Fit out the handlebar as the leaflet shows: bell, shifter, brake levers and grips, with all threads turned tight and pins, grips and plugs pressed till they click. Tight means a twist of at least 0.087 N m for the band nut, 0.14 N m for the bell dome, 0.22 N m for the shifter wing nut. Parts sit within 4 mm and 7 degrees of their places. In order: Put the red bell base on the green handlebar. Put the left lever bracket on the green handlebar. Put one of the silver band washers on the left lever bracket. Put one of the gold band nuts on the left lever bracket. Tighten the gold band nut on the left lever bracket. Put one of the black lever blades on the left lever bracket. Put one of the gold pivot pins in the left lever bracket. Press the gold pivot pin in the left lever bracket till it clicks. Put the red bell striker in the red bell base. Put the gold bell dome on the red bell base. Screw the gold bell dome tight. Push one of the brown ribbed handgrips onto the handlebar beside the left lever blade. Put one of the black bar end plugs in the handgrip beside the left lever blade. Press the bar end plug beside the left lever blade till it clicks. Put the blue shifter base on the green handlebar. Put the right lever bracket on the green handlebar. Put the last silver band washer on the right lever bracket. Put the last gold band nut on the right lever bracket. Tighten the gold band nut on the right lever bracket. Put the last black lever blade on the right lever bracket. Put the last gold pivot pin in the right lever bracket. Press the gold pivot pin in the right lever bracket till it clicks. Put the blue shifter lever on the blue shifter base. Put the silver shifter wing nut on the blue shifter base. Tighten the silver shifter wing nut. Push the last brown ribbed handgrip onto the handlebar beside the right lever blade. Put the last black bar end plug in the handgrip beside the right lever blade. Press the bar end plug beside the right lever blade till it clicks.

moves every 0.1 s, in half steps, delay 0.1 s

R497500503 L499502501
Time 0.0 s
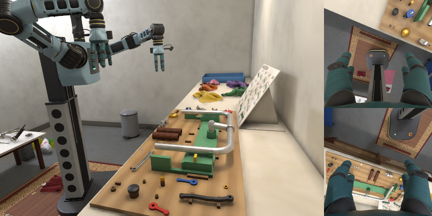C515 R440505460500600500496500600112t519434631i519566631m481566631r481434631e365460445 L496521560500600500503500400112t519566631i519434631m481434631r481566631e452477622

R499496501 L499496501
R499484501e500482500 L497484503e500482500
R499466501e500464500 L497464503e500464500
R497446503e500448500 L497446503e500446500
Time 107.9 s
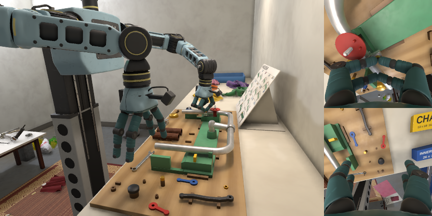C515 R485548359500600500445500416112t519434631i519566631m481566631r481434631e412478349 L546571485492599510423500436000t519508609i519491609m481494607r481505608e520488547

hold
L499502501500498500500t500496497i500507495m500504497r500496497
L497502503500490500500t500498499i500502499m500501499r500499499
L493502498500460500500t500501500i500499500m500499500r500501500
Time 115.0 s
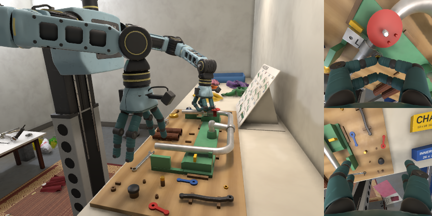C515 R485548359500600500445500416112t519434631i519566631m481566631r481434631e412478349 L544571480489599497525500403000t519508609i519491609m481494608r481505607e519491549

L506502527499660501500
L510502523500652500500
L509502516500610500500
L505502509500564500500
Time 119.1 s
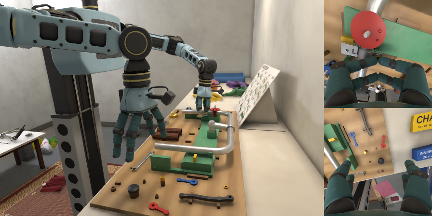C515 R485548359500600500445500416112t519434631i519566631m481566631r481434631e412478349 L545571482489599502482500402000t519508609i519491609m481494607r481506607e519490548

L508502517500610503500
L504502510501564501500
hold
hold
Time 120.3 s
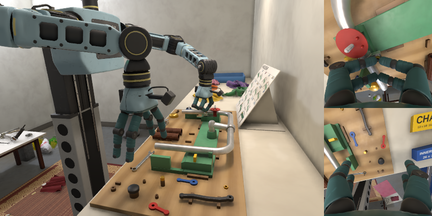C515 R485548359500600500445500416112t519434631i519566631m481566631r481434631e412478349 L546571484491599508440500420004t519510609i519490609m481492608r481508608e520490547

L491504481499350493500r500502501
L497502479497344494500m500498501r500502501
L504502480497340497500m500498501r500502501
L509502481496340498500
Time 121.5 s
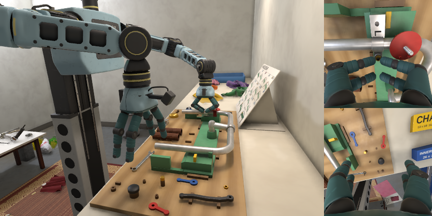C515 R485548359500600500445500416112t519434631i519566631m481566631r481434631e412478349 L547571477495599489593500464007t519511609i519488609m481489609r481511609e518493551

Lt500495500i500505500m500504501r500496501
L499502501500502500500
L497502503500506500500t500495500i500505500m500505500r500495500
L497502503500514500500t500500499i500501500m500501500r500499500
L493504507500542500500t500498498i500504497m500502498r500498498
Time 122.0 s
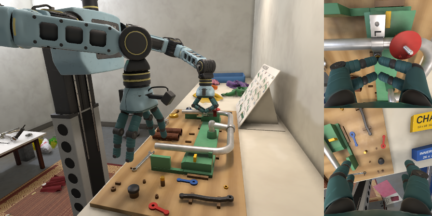C515 R485548359500600500445500416112t519434631i519566631m481566631r481434631e412478349 L547571477495599489593500464000t519508610i519491610m481492609r481507609e518493551

L490504509500574500500t500496496i500507494m500505495r500495495e506492483
L485502513499608499500t500494496i500508494m500507494r500493494e508490482
L486502518499634499500e509490478
L488502522500648500500
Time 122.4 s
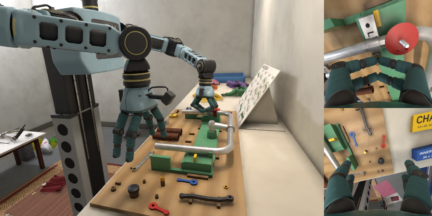C515 R485548359500600500445500416112t519434631i519566631m481566631r481434631e412478349 L546571478492599491576500435000t519508609i519491609m481494607r481506607e518492550

L492502524500656500500
L496504525500658500500
L500504527499660501500
L507502526499660501500
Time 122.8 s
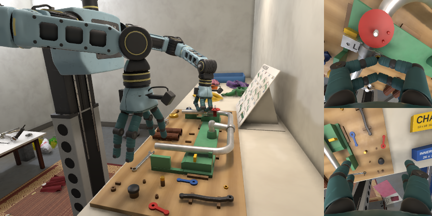C515 R485548359500600500445500416112t519434631i519566631m481566631r481434631e412478349 L544571481488599500504500400000t519508609i519491609m481494607r481506607e519491549

L510502523500652500500
L509502516500610500500
L504502510500564500500
hold
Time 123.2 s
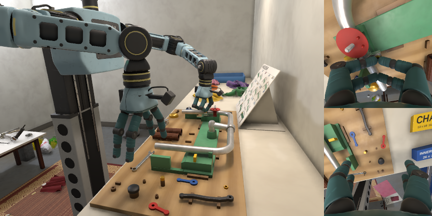C515 R485548359500600500445500416112t519434631i519566631m481566631r481434631e412478349 L546571485492599508431500428000t519508609i519491609m481494607r481506607e519490547

hold
hold
hold
L499502501500498500500t500496497i500506496m500504498r500496498
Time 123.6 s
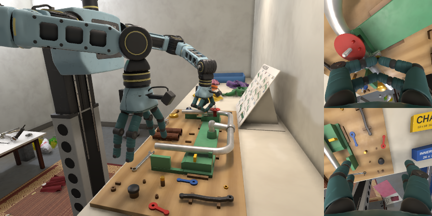C515 R485548359500600500445500416112t519434631i519566631m481566631r481434631e412478349 L546571485492599509423500437000t519508609i519491609m481494607r481506607e520490547

L499502501500490500500t500498499i500502499m500501499r500499499
L494502497500460500500t500501500i500499500m500499500r500501500
L492502494500424500500t500504500i500496500m500497500r500503500
L489504488500388497500e500502494
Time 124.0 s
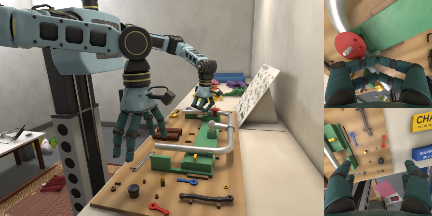C515 R485548359500600500445500416112t519434631i519566631m481566631r481434631e412478349 L546571485491599508430500429001t519508609i519491609m481493608r481507608e520490547

L489504483499364493500
L492502480499350493500i500499500m500498500r500502500
L497502479497344494500m500498501r500502501
L504502480497340497500i500501500m500498501r500502501
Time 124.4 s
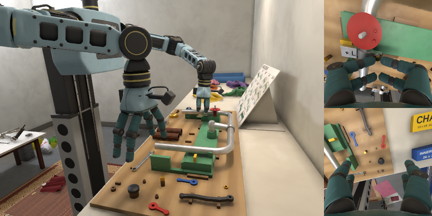C515 R485548359500600500445500416112t519434631i519566631m481566631r481434631e412478349 L544571482491600501495501400008t519512609i519488609m481490608r481509608e519491548

L508502482497340500500r500502501
L512500484496340504500
L515500487494350505500
L512500492494390505500
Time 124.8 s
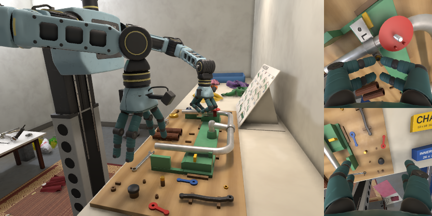C515 R485548359500600500445500416112t519434631i519566631m481566631r481434631e412478349 L546571478494600493573499432007t519512609i519489609m481489609r481511609e518493550

L506502497496436504500
hold
hold
L500502503
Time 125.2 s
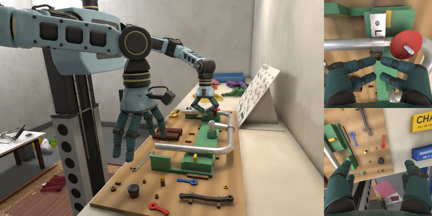C515 R485548359500600500445500416112t519434631i519566631m481566631r481434631e412478349 L547571477495599488593500464007t519512609i519489609m481489609r481511609e517494551

hold
Lt500495500i500505500m500504501r500495501
hold
L498502504500502500500t500495500i500505500m500505500r500495500
L498502504500506500500t500499499i500501499m500501499r500499499
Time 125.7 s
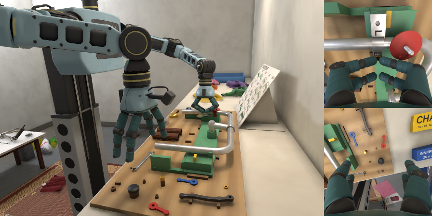C515 R485548359500600500445500416112t519434631i519566631m481566631r481434631e412478349 L547571477495599488593500464001t519509609i519491609m481491609r481508609e517494551

L496502504500514500500t500497497i500504496m500503497r500497497
L493504507500542500500t500496496i500506495m500505496r500495496
L490502509500574500500r500495496e508492482
L485502513500608500500t500495497i500507495m500505496r500495496e509490478
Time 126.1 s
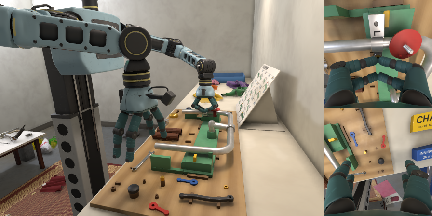C515 R485548359500600500445500416112t519434631i519566631m481566631r481434631e412478349 L547571477495599489590500457000t519508609i519492609m481494608r481506608e517494551

L486502518499634499500i500508495m500505496r500495496e509490478
L488502522499648499500t500495496i500509494m500506496r500494496e510494475
L490502525500656500500e508492476
L497502527500658500500e510490475
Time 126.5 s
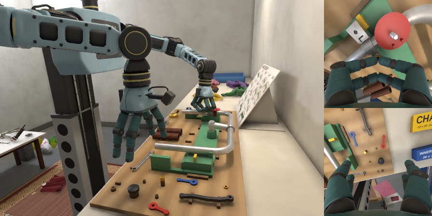C515 R485548359500600500445500416112t519434631i519566631m481566631r481434631e412478349 L545571479490599495545500411000t519508609i519492609m481494607r481506608e518492550

L500502527499660501500
L507502526499660501500
L510502523500652500500
L509502516500610500500
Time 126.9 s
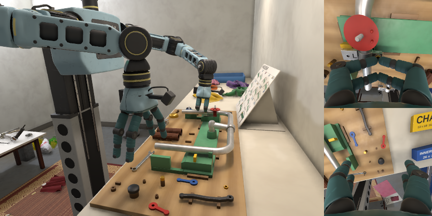C515 R485548359500600500445500416112t519434631i519566631m481566631r481434631e412478349 L545571484489599504461500408000t519508609i519492609m481494608r481506608e519491548

L504504510500564500500
hold
hold
hold
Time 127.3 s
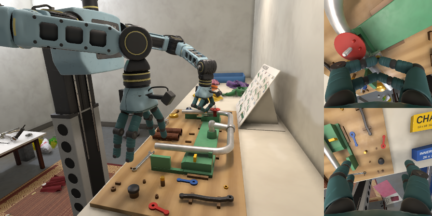C515 R485548359500600500445500416112t519434631i519566631m481566631r481434631e412478349 L546571485492599509423500436000t519508609i519492609m481494608r481506608e520490547

hold
L499502501500498500500t500496497i500506496m500504497r500496497
L499502501500490500500t500498499i500502499m500501499r500498499
L494502497500460500500t500501500i500499500m500499500r500501500
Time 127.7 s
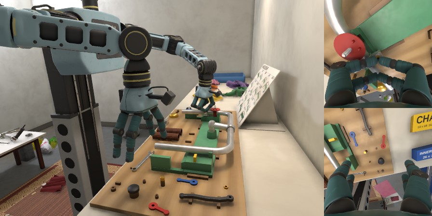C515 R485548359500600500445500416112t519434631i519566631m481566631r481434631e412478349 L546571485492599509423500436000t519508609i519492609m481494608r481506608e520490547

L492502494500424500500t500504500i500497500m500497500r500503500
L489502488500388497500i500497500
L489502483500364494500t500502500i500497500
L492502480499350493500r500501500
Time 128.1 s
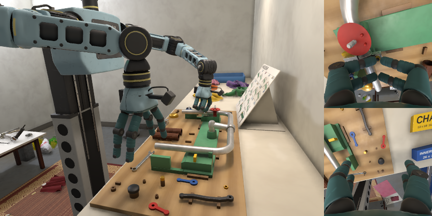C515 R485548359500600500445500416112t519434631i519566631m481566631r481434631e412478349 L545571484490599505455500410006t519512609i519489609m481491608r481508608e519491548

L497502479499344493500m500499500r500502500e499504499
L502502479497340497500m500498501
L509502481496340498500r500502501
L514500482494340503500m500498501
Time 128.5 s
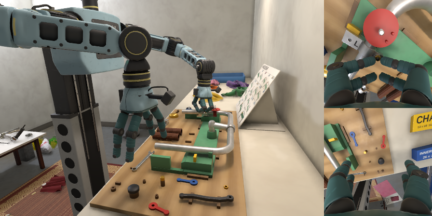C515 R485548359500600500445500416112t519434631i519566631m481566631r481434631e412478349 L545571480493600497538500407008t519512609i519488609m481490608r481510608e518492549

L518500487494348505500
L512500492494390505500
L507500499496436504500r500501500
hold
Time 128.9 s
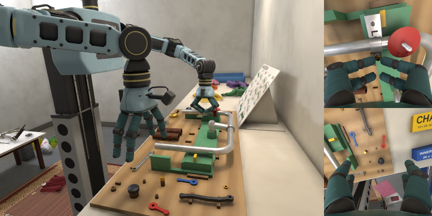C515 R485548359500600500445500416112t519434631i519566631m481566631r481434631e412478349 L547571477496599490591500458008t519512609i519488609m481489609r481511609e518494551

L500502503
hold
hold
Lt500495500i500505500m500505500r500495500
L499502501500502500500
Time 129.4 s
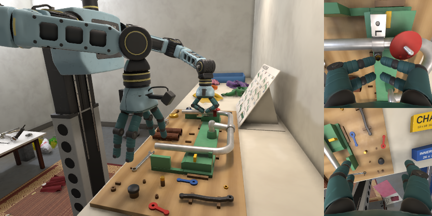C515 R485548359500600500445500416112t519434631i519566631m481566631r481434631e412478349 L547571477496599488593500464008t519512609i519488609m481489609r481512609e517494551

L497502503500506500500t500495500i500505500m500505500r500495500
L497502503500514500500t500499500i500501500
L493502507500542500500t500498498i500503497m500502498r500498498
L490502509500574500500t500496496i500506495m500504496r500496496
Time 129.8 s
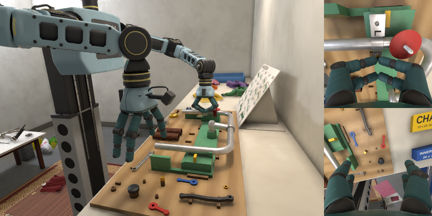C515 R485548359500600500445500416112t519434631i519566631m481566631r481434631e412478349 L547571477496599489592500462000t519508610i519491610m481493609r481507609e517494551

L485502513500608500500t500495495i500508493m500506494r500494494
L485502519500634500500t500495496i500508494
L488502522500648500500i500509494m500506496r500494496
L490502525499656501500t500494496e511488474
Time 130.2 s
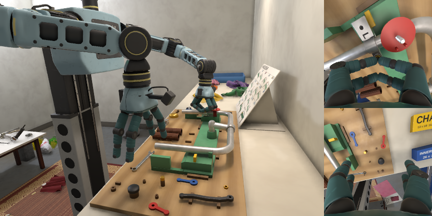C515 R485548359500600500445500416112t519434631i519566631m481566631r481434631e412478349 L545571479491599493563500422000t519508609i519491609m481494607r481506607e518494550

L497502527499658501500e511486474
L500502527499660501500e511486474
L507502526500660500500
L510502523500652500500
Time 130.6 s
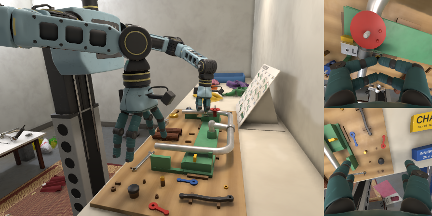C515 R485548359500600500445500416112t519434631i519566631m481566631r481434631e412478349 L545571482488599502482500402000t519508609i519491609m481495607r481506607e519492548

L509502516500610500500
L505502509500564500500
hold
hold
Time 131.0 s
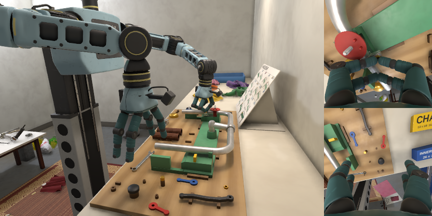C515 R485548359500600500445500416112t519434631i519566631m481566631r481434631e412478349 L546571485492599509425500434000t519508609i519491609m481495607r481506607e519490547

hold
hold
L499502501500498500500t500496497i500507495m500504497r500496497
L496502501500490500500t500499499i500502499m500501499r500499499
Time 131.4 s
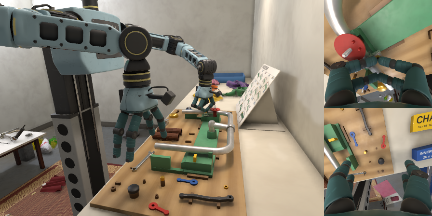C515 R485548359500600500445500416112t519434631i519566631m481566631r481434631e412478349 L546571485492599509423500437000t519508609i519491609m481495607r481506607e520490547

L493502498500460500500t500501500i500499500m500499500r500501500
L490502492500424500500t500504500i500496500m500497500r500503500
L489504488499388496500m500497500r500503500
L491504484499364493500
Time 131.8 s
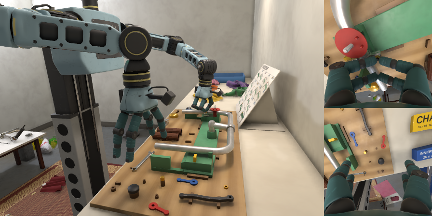C515 R485548359500600500445500416112t519434631i519566631m481566631r481434631e412478349 L545571484491599507440500420005t519510609i519489609m481492608r481508608e519491547

L494502481499350493500i500499500m500498500
L498502480497344494500i500501500m500498501r500502501
L502502479497340497500i500501500m500498501e499504499
L508502479496340498500
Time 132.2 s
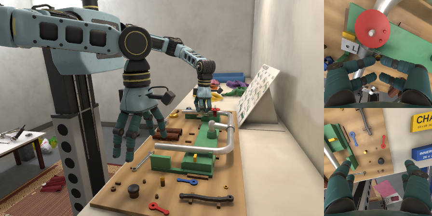C515 R485548359500600500445500416112t519434631i519566631m481566631r481434631e412478349 L545571481492600499517501401008t519512609i519488609m481490608r481510608e518493549

L512500481494340503500
L515500487494350505500
L513500494494390505500
L509500498496436504500
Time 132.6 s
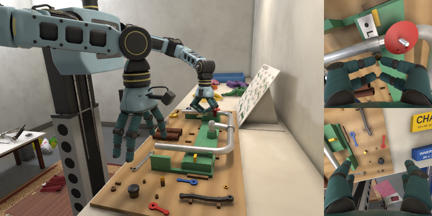C515 R485548359500600500445500416112t519434631i519566631m481566631r481434631e412478349 L547571477495599491585499447007t519512609i519488609m481489609r481511609e518494550

hold
hold
hold
hold
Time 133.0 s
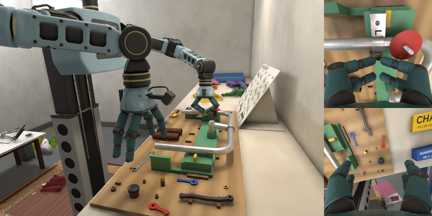C515 R485548359500600500445500416112t519434631i519566631m481566631r481434631e412478349 L547571477496599489593500464007t519512609i519488609m481489609r481511609e517494551

Lt500495500i500505500m500504501r500496501
L498502504500502500500
L498502504500506500500t500495500i500505500m500505500r500495500
L496502504500514500500t500499499i500501499m500501499r500499499
L493502507500542500500t500498498i500504497m500503498r500497498
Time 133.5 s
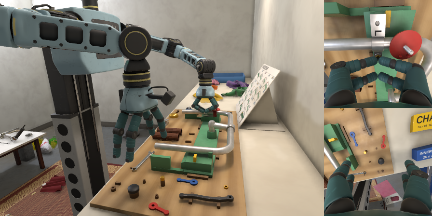C515 R485548359500600500445500416112t519434631i519566631m481566631r481434631e412478349 L547571477496599489593500464000t519508610i519492610m481492609r481507609e517494551

L490504509500574500500t500497496i500506495m500504496r500496496
L485502513500608500500t500496497m500505496r500495496
L484502518500634500500t500495497i500507495m500505496r500495496
L488502522500648500500i500508495
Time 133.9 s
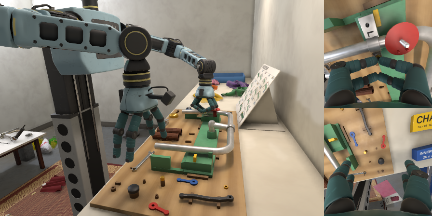C515 R485548359500600500445500416112t519434631i519566631m481566631r481434631e412478349 L546571478492599491576500435000t519508609i519492609m481494608r481506608e518494550

L490502525499656501500t500494496i500508494m500506496r500494496
L495502527499658501500
L500502527499660501500
L506502527500660500500e511484476
